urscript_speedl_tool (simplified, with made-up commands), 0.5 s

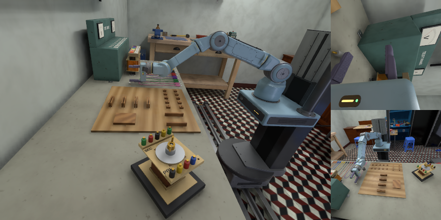R -173 276 913, -100 3 -7, -3 -100 0, 72. Base. Camera 377, 5 51 86, 100 -9 0

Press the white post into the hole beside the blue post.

speedl(in_tool([-0.002, 0.043, 0.000, 0.05, -0.06, 0.16]), a=5)
rq_move(0)
set_base([0.000, 0.000, 0.000])
